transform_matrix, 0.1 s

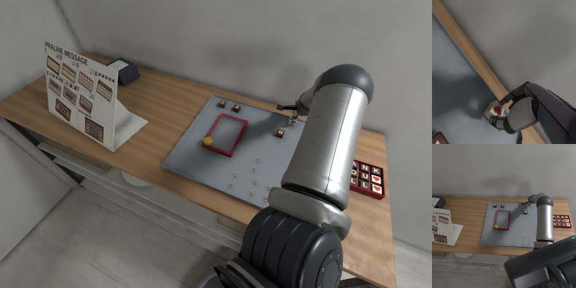R 292 -711 837, 1 -3 -100, 41 -91 3, 14, tips 13 20 105, 13 57 106, 6 37 60, -9 34 54. Base. Head -46 52. Camera 103 -58 1427, 43 -44 -78, -72 -70 0
matrix: 0.910 0.414 0.015 0.292 0.415 -0.909 -0.030 -0.711 0.001 0.033 -0.999 0.837; gripper: 0.014; thumb: 0.013 0.020 0.105; index: 0.013 0.057 0.106; middle: 0.006 0.037 0.060; ring: -0.009 0.034 0.054
base: 0.000 0.000 0.000
head: -0.801 0.900

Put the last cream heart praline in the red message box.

matrix: 0.912 0.410 0.014 0.292 0.411 -0.911 -0.030 -0.710 0.001 0.033 -0.999 0.861; gripper: 0.000; thumb: 0.013 0.025 0.104; index: 0.013 0.051 0.105; middle: 0.006 0.037 0.058; ring: -0.009 0.034 0.052
